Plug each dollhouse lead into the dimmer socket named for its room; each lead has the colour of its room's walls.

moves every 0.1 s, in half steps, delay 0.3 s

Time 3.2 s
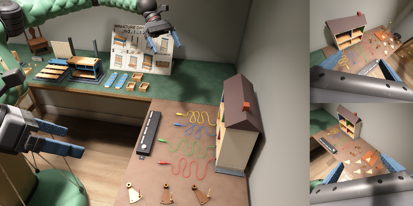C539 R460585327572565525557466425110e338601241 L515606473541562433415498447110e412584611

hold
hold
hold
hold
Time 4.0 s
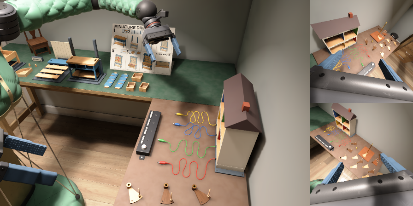C539 R454584317572566522554466423110e327601230 L514606461538562431414497449110e415584597

hold
L494490490495504496460
L488478472487508489460
L482462450477514481460
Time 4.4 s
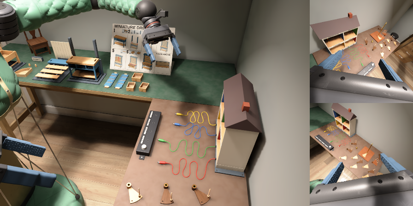C539 R454584317572565522554466423110e327601230 L514606460538562432414497449110e415584597

L479446434467518476500
L479434431459516471460
L482430439455510469460
L488422449454504467500
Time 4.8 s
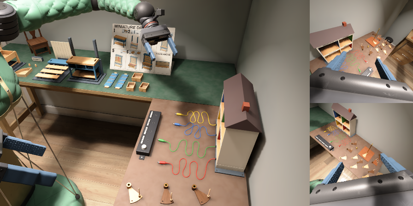C539 R454584317572565522554466423110e327601230 L512600453538549422410500456076e415586597

L496424463455498469500
L505444481464492480500e517518485
L506462491473490486500e515488491
L507466496481490488500e517462494
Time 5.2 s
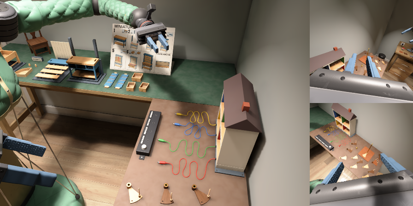C539 R454584317572565522554466423110e328601230 L509586440540513409408508461030e417592595

L508472498482490490500e518466491
L514472501483488491500e521478488
L530474507477476493500e526478484
L553480522473462493500e531486479
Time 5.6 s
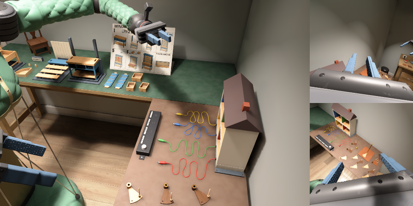C539 R454584317572565522554466423110e327601230 L511578438547492412412510453030e419589594

L571498536476452498500e537486473
L578524544483450506500
L580546547492450514500
L576562548501452521500
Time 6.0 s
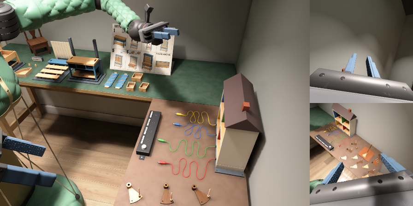C539 R454584317572565522554466423110e327601230 L520573441563474427425505434030e423583592

L566576544506456525500
L558586542509458527500e540492466
L552594539512462532500
L542596535515468533500
